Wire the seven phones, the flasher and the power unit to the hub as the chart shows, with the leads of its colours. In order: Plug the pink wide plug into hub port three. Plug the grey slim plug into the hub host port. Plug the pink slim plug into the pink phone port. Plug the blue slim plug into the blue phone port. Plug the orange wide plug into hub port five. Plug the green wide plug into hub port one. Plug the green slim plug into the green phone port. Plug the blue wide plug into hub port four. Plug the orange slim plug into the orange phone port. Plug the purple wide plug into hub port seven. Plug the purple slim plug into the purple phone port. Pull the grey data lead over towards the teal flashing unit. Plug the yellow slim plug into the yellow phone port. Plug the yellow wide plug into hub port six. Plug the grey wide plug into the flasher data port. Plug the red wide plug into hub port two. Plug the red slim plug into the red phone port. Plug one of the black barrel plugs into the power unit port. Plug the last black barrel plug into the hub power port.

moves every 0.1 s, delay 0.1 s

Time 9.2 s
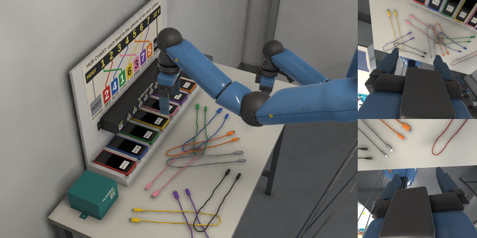C541 R588782601500600500530500595094e649739551 L498734538500600500530500595094e558701492

hold
L503500500504500505500
L506500500511500513500
L511499498514500518500
L526498493512500516500
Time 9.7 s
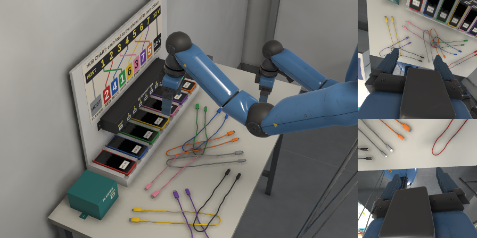C541 R588783601500600500530500595094e649739551 L500734538483598513531492595094e567713486

L541498488510500511500
L548499486508500507500
L548499486507500505500
L537500489504501503500
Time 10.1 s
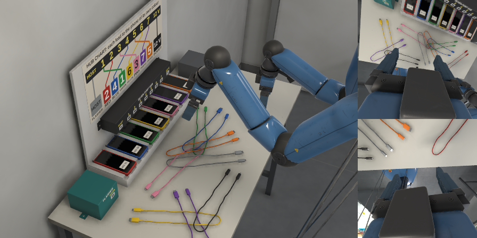C541 R588782601500600500530500595094e649739551 L517734533471592525532485593094e581725478

L525501493501501500500
L512501496
L503501499500500499500
hold
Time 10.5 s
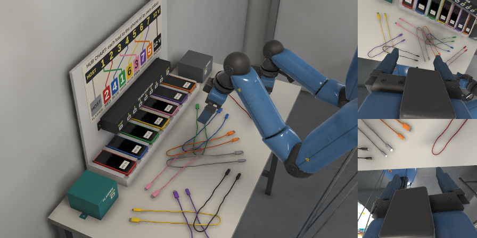C541 R588782601500600500530500595094e649739551 L527734530470591528533483593094e590731472

hold
hold
B502501499
B507502497
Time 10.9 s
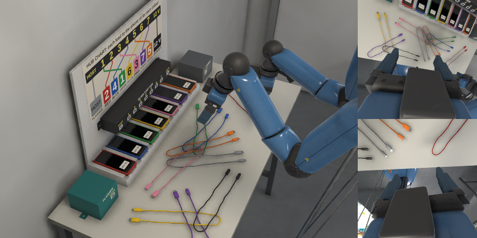C541 R588783601500600500530500595094e649739551 L526734530470591528533483593094e590731472

B513503495
B518504493
B522506492
B526507490
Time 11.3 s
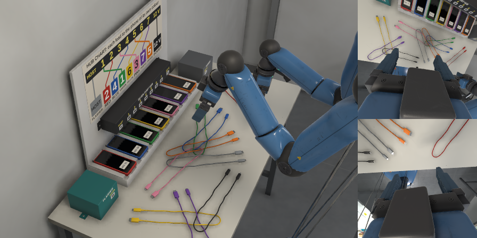C541 R583782603500600500532500595094e642739551 L520734533471591528535483592094e581731474

B530507488
B532508487
B534508487
B535508487
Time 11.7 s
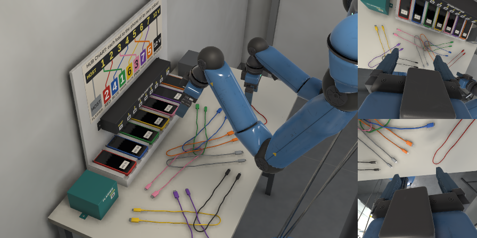C541 R573782606500600500536500593094e630739553 L507734540472591529539483591094e566731478

B536509486
B535509486
B533508487
B531507488
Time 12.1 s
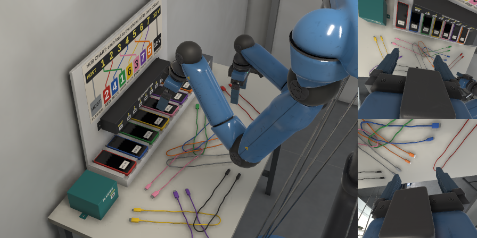C541 R561783611500600500540500592094e616739555 L492734547473591530542483589094e549731483

B528507489
B525506490
B521505492
B516504494
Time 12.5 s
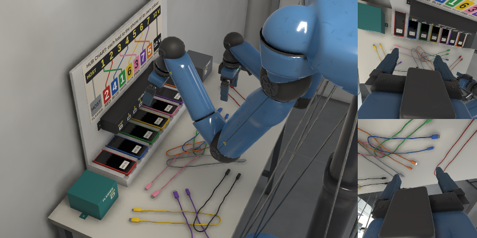C541 R553783615500600500543500590094e606739557 L482734553474591531545483588094e537731487

B510503496
B505502497
L503498499
hold
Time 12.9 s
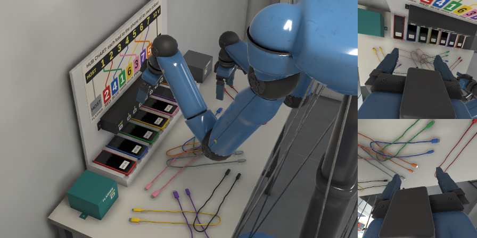C541 R551783616500600500544500590094e604739557 L479734555475591532546483587094e534731488

hold
hold
hold
R499500500
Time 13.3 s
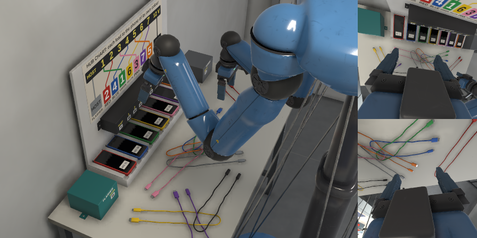C541 R552782616500600500544500590094e604739557 L480734555474591532546483587094e534731488

hold
hold
hold
hold
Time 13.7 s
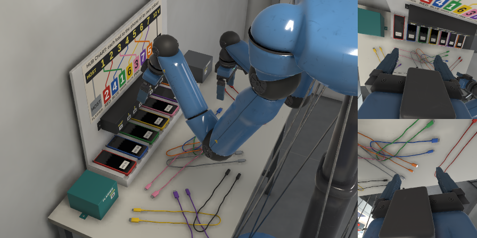C541 R551782616500600500544500590094e604739557 L480734555474591532546483587094e534731488

R500504500e500504500 L500504500e500504500
R500511500e500511500 L500511500e500511500
R500518500e500518500 L500518500e500518500
R500523500e500521500 L500523500e501521499
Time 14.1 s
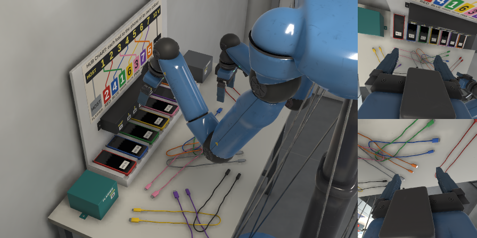C541 R551787616500600500544500590094e604743557 L480739555474591532546483587094e534735488

R500525500e501521499 L500526500e502522498
R500522500e500520500 L500522500e501521499
R500520500e500520500 L500520500e500520500
R500519500e500520500 L500518500e499520501
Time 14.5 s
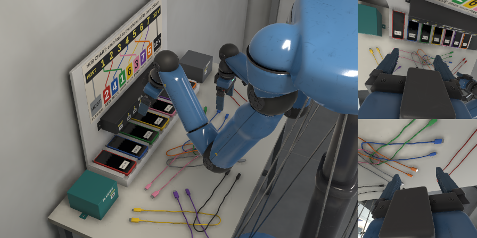C541 R551798616500600500544500590094e604752557 L480749555474591532546483587094e535745487

R500520500e500520500 L500520500e500520500
R500519500e500520500 L500519500e500520500
R500518500e500520500 L500519499e500520500
R500516500e500520500 L500516500e499519502
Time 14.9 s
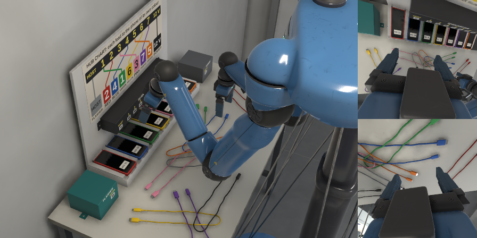C541 R551807616500600500544500590094e604762557 L480758555474591532546483587094e535754487

R500510500e499517501 L501510500e498515503
hold
hold
hold
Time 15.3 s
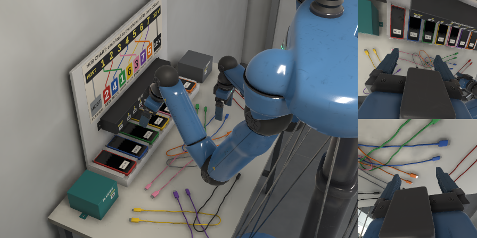C541 R551809616500600500544500590094e604766557 L480761555474591532546483587094e534758488

hold
hold
R495501493500497500500 L502505493499500499500
R489501485500494500492 L505511485498500499500
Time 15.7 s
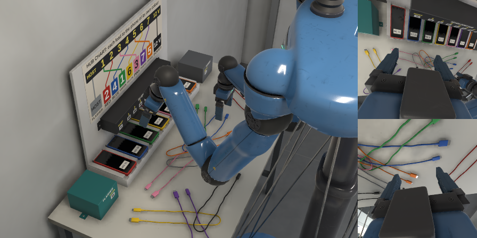C541 R550809614500600500542500591094e604766557 L480762553475592531546483587094e535758487

R481501473500490500500 L508518474
R474502463500486500485 L511524464
R470502458500483500500 L514529458498500499500
R469502456500482500482 L515531456495500497500
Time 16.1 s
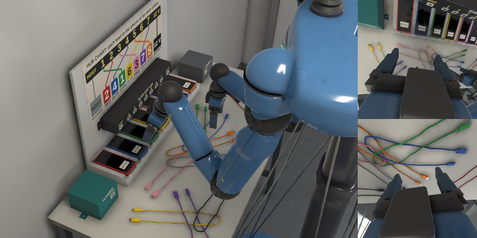C541 R540810600501600500523499597079e605766556 L485772539476593529546485588094e544763474

R468503456499482501500 L515531456493500495500
R467504456499483501493 L515532456492500494500
R466503456499483500500 L516532455491500492500
R467502456499482500494 L517531454489500490500
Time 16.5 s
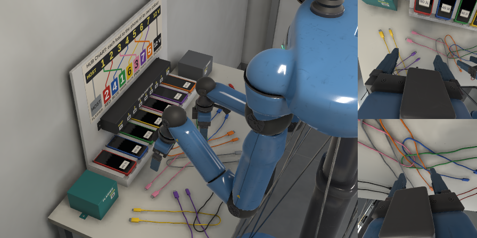C541 R525812580501600500496500600065e601766557 L492786519485597518545491589094e555766462

R467502455500482501500 L517531454490500491500
R466503455500482501493 L516531455492500494500
R467503456499482500500 L515529457493499495500
R467502456499482500493 L514526461494499495500
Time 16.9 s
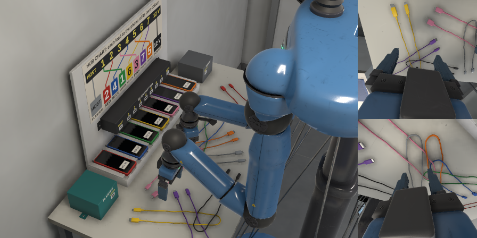C541 R511813560501600501468500595052e590765557 L500800499496600505544497590094e566765454

R467502456499482501500 L510520471495500497500
R467502456499482501493 L506513482497500498500
R466502456499482500500 L503506492
R466502456500482500494 L501501498499500500500
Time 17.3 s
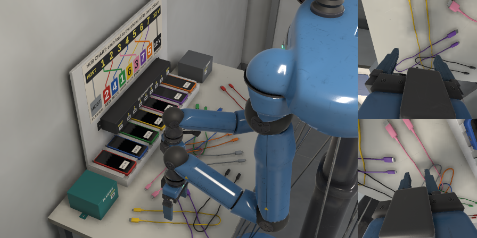C541 R496814540501600500443500582038e575761552 L503806490500600501544499590094e572764452

R468502457500483501500
R472502461499485501500
R479501471499489500500
R486500482499493500500
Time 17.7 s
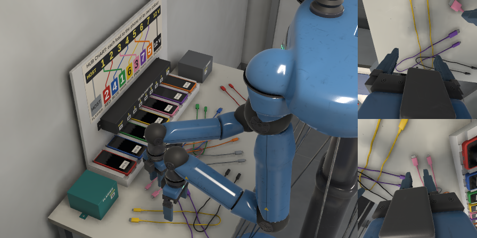C541 R484815523501600500426500568032e561754544 L503806489500600500544500590094e571764452

R493500492500496501500
R498500498500499501497
R501500500499500500497
R501500501500500500497 L500500500
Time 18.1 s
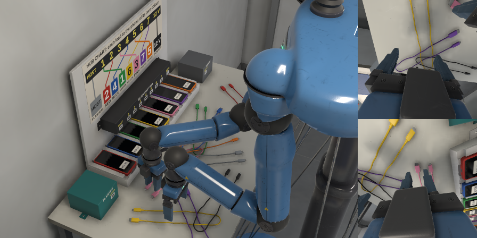C541 R483816521500600500424500565032e559752543 L503806490500600500544500590094e571764452

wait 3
R500499500
hold
hold
R500500500
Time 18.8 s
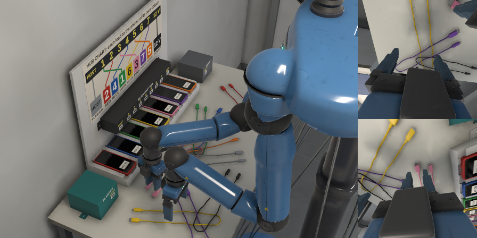C541 R483815521500600500424500565029e559753543 L503806490500600500544500590094e571764452

R500501500
R501505501
R502510503
R504518505
R505523505
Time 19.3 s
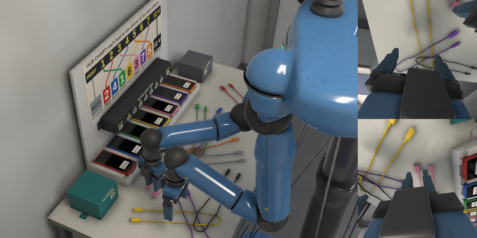C541 R483819522500600500424500565029e560753544 L503806490500600500544500590094e571764452

R504523504
R502518502
R501512500
R500507500
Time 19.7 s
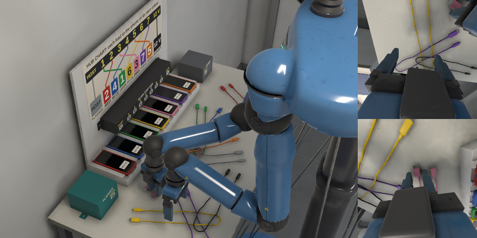C541 R485828523500600500424500565029e560753544 L503806490500600500544500590094e571764452

hold
hold
R501500500500500500471
hold
hold
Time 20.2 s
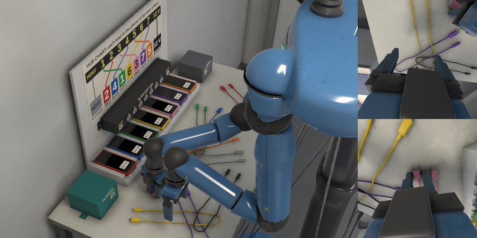C541 R485829523500600500424500565029e560753544 L503806490500600500544500590094e571764452

hold
hold
hold
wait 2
R500495500
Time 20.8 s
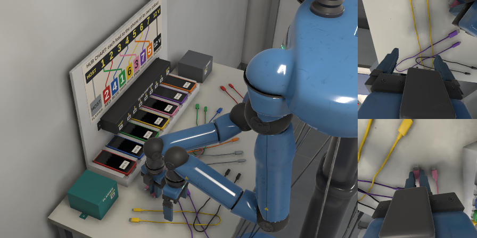C541 R485829523500600500424500565015e560753544 L503806490500600500544500590094e571764452

R500489500
R500482504500502500500
R500475511500506500500
R499472522500511500500
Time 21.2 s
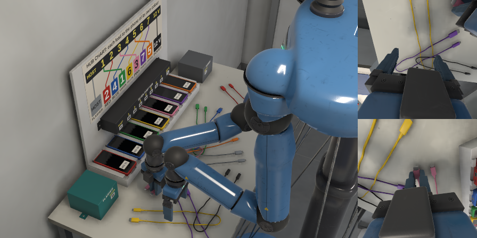C541 R485823525500600500426500567015e562754545 L503806490500600500544500590094e571764452

R499473532500516500500
R500475541500521500500
R500476547500524499500
R499478549500525499500
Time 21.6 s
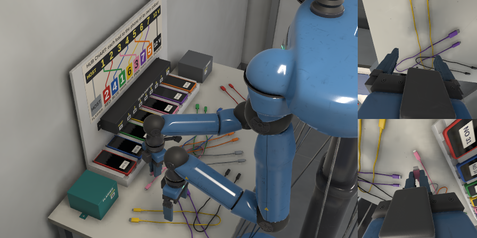C541 R484811540499600500447500585015e564756552 L503806490500600500544500590094e571764452

R498478550500525500500
R499478550501525500500
R499478550501525500500
R499478550500525500500
